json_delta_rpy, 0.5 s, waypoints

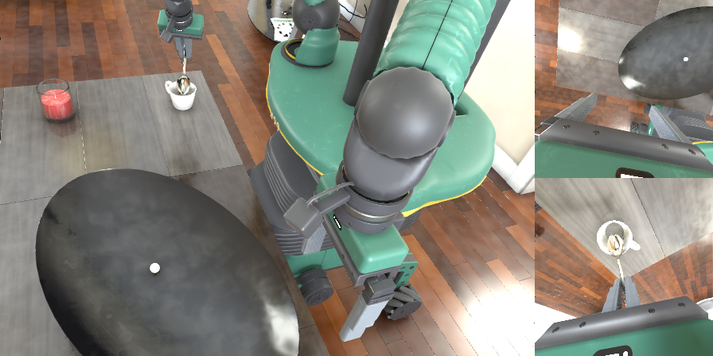R 313 -455 147, -15 -42 -90, 94 -35 0, 9. L 304 441 343, 0 0 -100, 0 -100 0, 110. Camera 516 661 797, -30 -64 -71, -94 31 12

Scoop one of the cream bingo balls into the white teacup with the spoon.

{"right": {"position": {"x": -0.3, "y": 0.5, "z": 0.5}, "rotation": {"roll": -0.4, "pitch": 0.0, "yaw": 0.0}, "grip": 0.01}, "left": {"position": {"x": -0.1, "y": -0.1, "z": 0.1}}}
